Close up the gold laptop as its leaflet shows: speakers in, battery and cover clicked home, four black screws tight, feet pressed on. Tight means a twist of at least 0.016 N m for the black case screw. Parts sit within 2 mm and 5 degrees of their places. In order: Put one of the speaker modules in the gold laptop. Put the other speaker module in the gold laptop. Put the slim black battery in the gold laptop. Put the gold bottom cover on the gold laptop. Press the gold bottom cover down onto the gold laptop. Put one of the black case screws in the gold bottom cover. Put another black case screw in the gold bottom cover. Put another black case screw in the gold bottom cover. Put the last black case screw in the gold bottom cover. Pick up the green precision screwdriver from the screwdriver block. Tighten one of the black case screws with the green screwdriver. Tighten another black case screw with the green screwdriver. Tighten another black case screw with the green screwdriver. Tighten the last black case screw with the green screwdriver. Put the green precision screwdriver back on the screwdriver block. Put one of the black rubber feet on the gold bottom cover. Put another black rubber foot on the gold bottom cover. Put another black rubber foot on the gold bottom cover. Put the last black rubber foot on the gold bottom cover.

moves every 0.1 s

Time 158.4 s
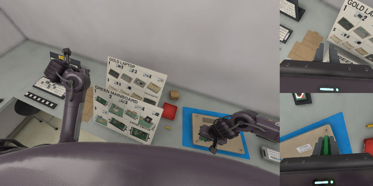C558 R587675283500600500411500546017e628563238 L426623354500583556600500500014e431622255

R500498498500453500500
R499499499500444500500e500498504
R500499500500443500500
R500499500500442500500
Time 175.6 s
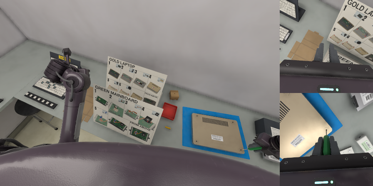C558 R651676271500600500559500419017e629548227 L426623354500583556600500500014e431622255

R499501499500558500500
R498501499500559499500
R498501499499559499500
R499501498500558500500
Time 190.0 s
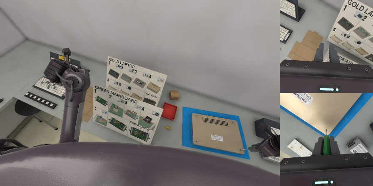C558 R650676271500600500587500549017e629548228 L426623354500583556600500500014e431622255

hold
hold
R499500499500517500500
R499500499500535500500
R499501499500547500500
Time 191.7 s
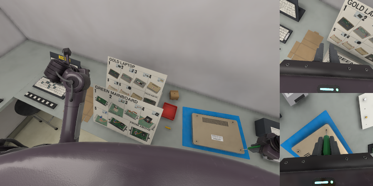C558 R651676270500600500426500432017e629548228 L426623354500583556600500500014e431622255

R498501499500558500500
R498501499500559500500
R498501499500559500500
R498501499500558500500
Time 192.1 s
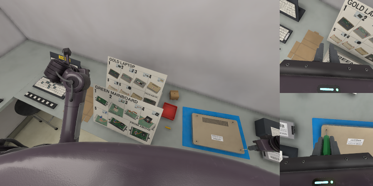C558 R651676270500600500401500515017e629548228 L426623354500583556600500500014e431622255

R498501499500558500500
R498501499500559500500
R499501499500554500500
R499500499500533500500
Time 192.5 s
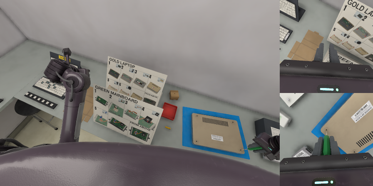C558 R651676270500600500448500585017e629548228 L426623354500583556600500500014e431622255

R499500499500512500500
hold
hold
hold
R499498499
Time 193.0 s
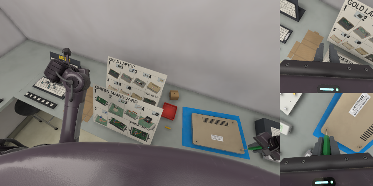C558 R650676270500600500457500590017e629548228 L426623354500583556600500500014e431622255

R499496499500496500500
R499495499500475500500
R499497499500453500500
R499498499500444500500
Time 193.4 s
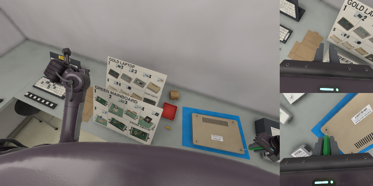C558 R650675270500600500427500568017e629547227 L426623354500583556600500500014e431622255

R499499498500442500500
R499499499501442500500
R499499499501442500500
R500499499500442500500
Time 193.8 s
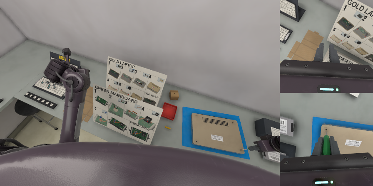C558 R650675270500600500401500485017e629547228 L426623354500583556600500500014e431622255

R500499499500442499500
R499499499500442499500
R499499500500442500500
R499499500500442500500
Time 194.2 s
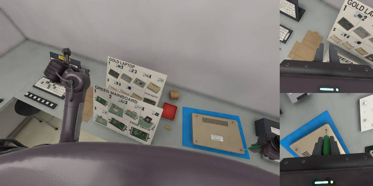C558 R651675270500600500449500414017e629547228 L426623354500583556600500500014e431622255

R499499499500442500500
R499498499500442500500
R499499500500442500500
R499499500501442500500
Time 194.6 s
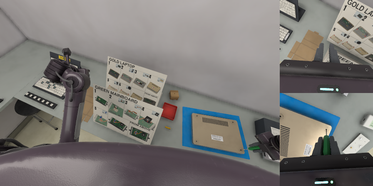C558 R651675271500600500536500407017e629547228 L426623354500583556600500500014e431622255

R499499499501442500500
R499498499500442500500
R498499500500442500500e500505498 Le501500501
R498499499500442500500
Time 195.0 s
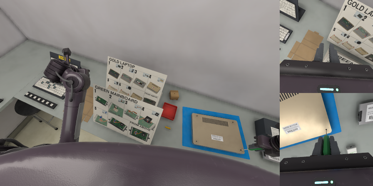C558 R650675270500600500595500470017e629547228 L426623354500583556600500500014e431622255

R498499500500443500500
R499500498500450500500
R499501499501460500500
R499501499500477500500
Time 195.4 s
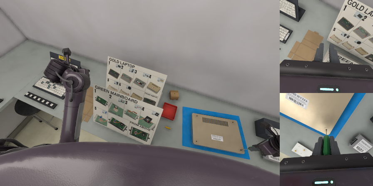C558 R650676271500600500590500543017e629547228 L426623354500583556600500500014e431622255

R499501499
R499501499500499500500
hold
hold
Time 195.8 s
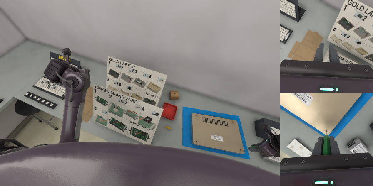C558 R651676271500600500587500549017e629548228 L426623354500583556600500500014e432622255

R499500499500509500500
R499500499500521500500
R499501499500537500500
R499501499500551500500
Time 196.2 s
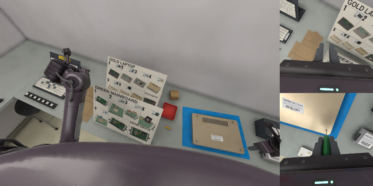C558 R651676271499600500600501509017e629548228 L426623354500583556600500500014e432622255

R499501499500557499500
R499501499500558499500
R499501499500559500500
R499501499500559500500
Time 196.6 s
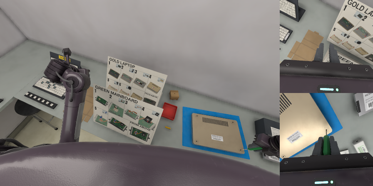C558 R651676271500600500570500428017e629548228 L426623354500583556600500500014e432622255

R499500499500559500500
R499500498500555500500
R498500499500534500500
R498500499
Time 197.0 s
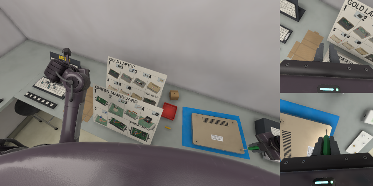C558 R651676271500600500514500401017e629548228 L426623354500583556600500500014e431622255

R498500499500502500500
hold
hold
R499501499500517500500
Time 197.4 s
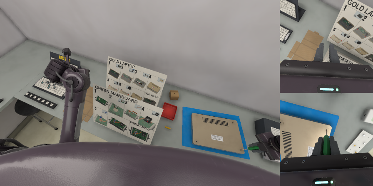C558 R651676271500600500509500400017e629548228 L426623354500583556600500500014e431622255

R499501499500532500500
R498501499500523500500
R498501499500508500500
hold
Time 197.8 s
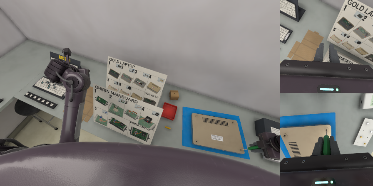C558 R651676271500600500482500402017e629548228 L426623354500583556600500500014e432622255

R499501499500500500500
R499501499500503500500
R498501499500517500500
R498501499500530500500
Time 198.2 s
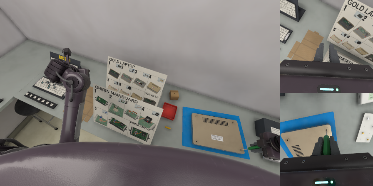C558 R651676270500600500465500406017e629548228 L426623354500583556600500500014e432622255

R498501499500522500500
R498500499500508500500
hold
hold
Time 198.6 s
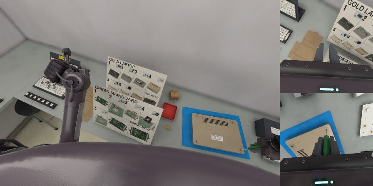C558 R651676270500600500452500412017e629548228 L426623354500583556600500500014e431622255

R499501499500517500500
R498501499500532500500
R498500499500523500500
R499500499500508500500
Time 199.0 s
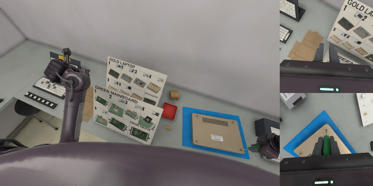C558 R651676270500600500428500431017e629548228 L426623354500583556600500500014e432622255

hold
hold
R498500499500518500500
R498500498500532500500
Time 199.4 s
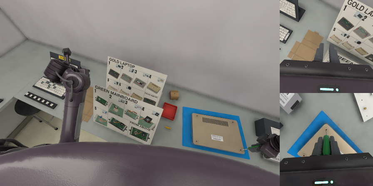C558 R651676270500600500417500444018e629548228 L426623354500583556600500500014e431622255

R499500498500524500500
hold
hold
hold
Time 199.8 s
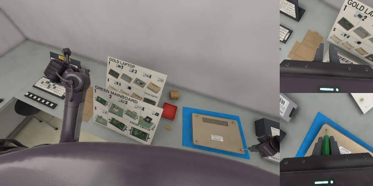C558 R651676270500600500410500456018e629548228 L426623354500583556600500500014e431622255

R499500499500495500500
R499500499500491500500
R499500499500494499500
hold
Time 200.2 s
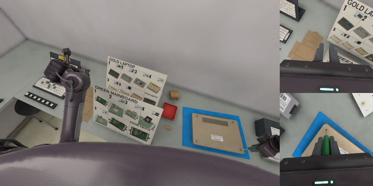C558 R651676270500600500414500449018e629548228 L426623354500583556600500500014e431622255

R499500499500499500500
hold
hold
R499498498
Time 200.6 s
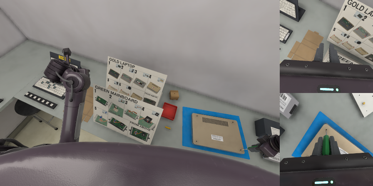C558 R651676270500600500414500449018e629548228 L426623354500583556600500500014e431622255

R499495499
R499487500500497500500
R499480502500492500500
R499480505500482500500
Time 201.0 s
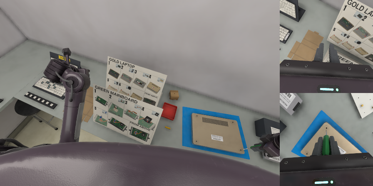C558 R651670271500600500420500441018e628544227 L426623354500583556600500500014e431622255

R501484509500471500500
R501489513500467500500
R501494514500467500500
R501497516500466500500
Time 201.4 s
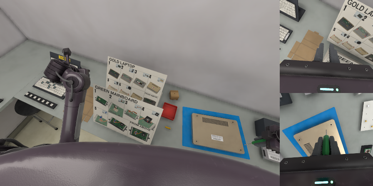C558 R651666277500600500458499409018e629544227 L426623354500583556600500500014e431622255

R502498517500466499500
R501498518500467499500
R501499518500466500500
R501499518500466500500
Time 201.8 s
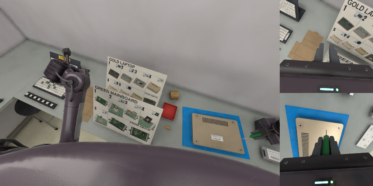C558 R653666286500600499510499400018e629552230 L426623354500583556600500500014e431622255

R501499517501466500500
R502499517501466500500
R501499518500467500500
R501498518500467499500e498516516
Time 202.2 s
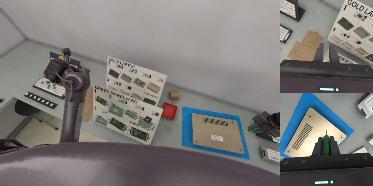C558 R654666294500600500558500418018e628560234 L426623354500583556600500500014e431622255

R501498518500466499500e497513516
R502498518500466500500e496513517
R501500517500466500500
R501499518500466500500
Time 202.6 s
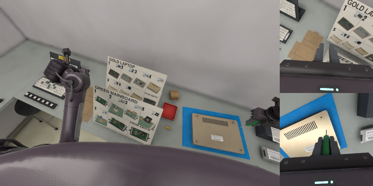C558 R655666302500600500591500458018e627564241 L426623354500583556600500500014e431622255

R501499517500466500500
R501499518501466500500
R501500516500467499500
R500503513500470499500
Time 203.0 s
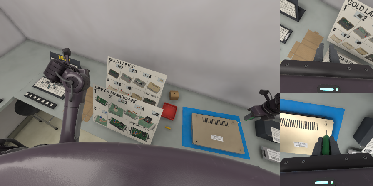C558 R656667310500600500600500508018e625568249 L426623354500583556600500500014e431622255

R500506509500474500500
R500506505501481500500
R499504503501488500500
R499501500500494500500
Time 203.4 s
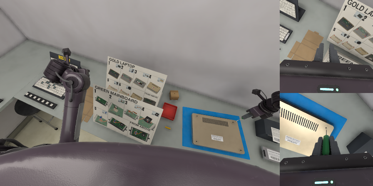C558 R656670313500600500594500533018e623570253 L426623353500583556600500500014e431622255

hold
hold
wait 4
R498498498
hold
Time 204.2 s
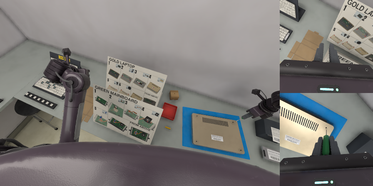C558 R656670313500600500594500534018e623570254 L426623354500583556600500500014e431622255

hold
hold
R498505499
R498511499
R498511499
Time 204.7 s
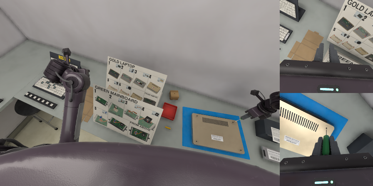C558 R656672313500600500594500534018e622571255 L426623354500583556600500500014e431622255

R498507500
R498503499
hold
hold
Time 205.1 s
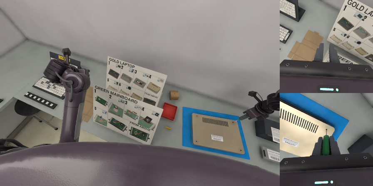C558 R656675313500600500594500534018e621573256 L426623353500583556600500500014e431622255

hold
R499499499
R499500499
R499501499
hold
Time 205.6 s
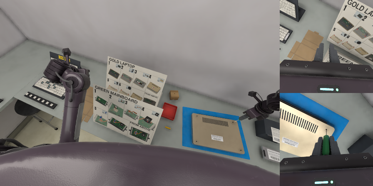C558 R656675313500600500594500534018e621573256 L426623353500583556600500500014e431622255

R498500498
R498501499
hold
hold
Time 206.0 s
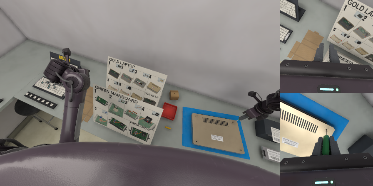C558 R656675313500600500594500534018e621573256 L426623354500583556600500500014e432622255

hold
R499501499500524500500
R499501499500549500500
R499501498500558500500
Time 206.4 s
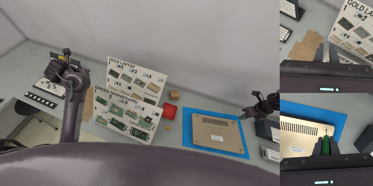C558 R656675313500600500600500498018e621574257 L426623354500583556600500500014e431622255

R499501498500559499500
R499500498500558499500
R499500498500558499500
R499500499500559500500
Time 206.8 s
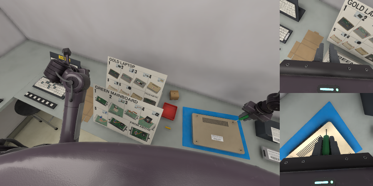C558 R656676313500600500561500421018e620577256 L426623354500583556600500500014e431622255

R499501499500559500500
R499500498500558499500
R498500498500558499500
R499500498500558500500
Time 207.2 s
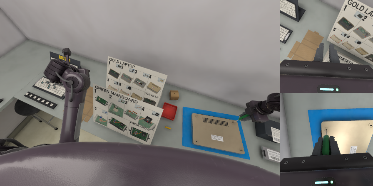C558 R656676313500600500475500403018e619580255 L426623354500583556600500500014e431622255

R499500499500558500500
R499500499500558500500
R499500498500554499500
R499500498500534499500
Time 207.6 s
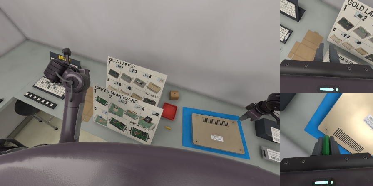C558 R656676313500600500410500456018e618582255 L426623354500583556600500500014e431622255

hold
hold
hold
R499500499500522500500
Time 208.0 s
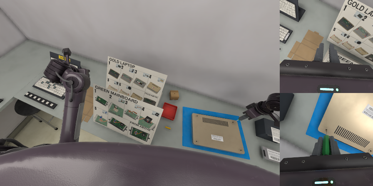C558 R656676313500600500406500466018e618583255 L426623354500583556600500500014e431622255

R499500499500544500500
R499500499500550499500
R499500499500551499500
R499500498500551500500
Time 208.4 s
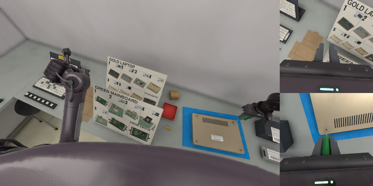C558 R656676313500600499407500536018e616585254 L426623354500583556600500500014e431622255

R499500499500551500500
R499500499500551499500
R499500498500547499500
R499500498501529500500
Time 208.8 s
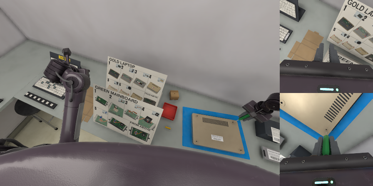C558 R656676313500600499458500591018e615587254 L426623354500583556600500500014e431622255

R499500498501510500500
hold
hold
R498498499
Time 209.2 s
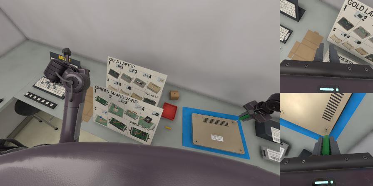C558 R656676313499600500466499594018e615588254 L426623354500583556600500500014e431622255

R498496499499495499500
R498495499500475499500
R499496498500453500500
R499498498500444500500
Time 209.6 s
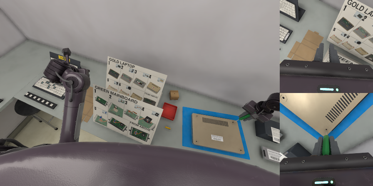C558 R656675313500600500434500575018e616586253 L426623354500583556600500500014e431622255

R499498499500442500500
R498499499500442500500
R499498499500443500500
R499498498500442500500
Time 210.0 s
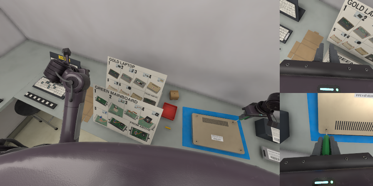C558 R656675313500600500400500496018e617583254 L426623354500583556600500500014e431622255

R499498499500442500500
R499499499500442500500
R498499499501442500500
R498498499501443500500
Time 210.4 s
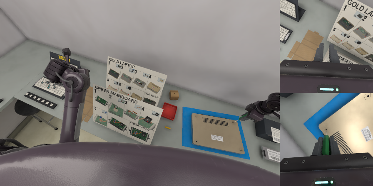C558 R656675313500600500441500419018e619580254 L426623354500583556600500500014e431622255

R499498499500442500500
R499498499500442500500
R498499499501442500500
R498499499501442500500
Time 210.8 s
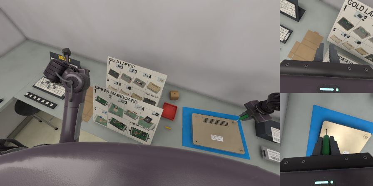C558 R656675313500600500526500404018e620578255 L426623353500583556600500500014e431622255

R499498498500442500500
R498498498500442499500
R498498499501442500500
R499499499500442500500
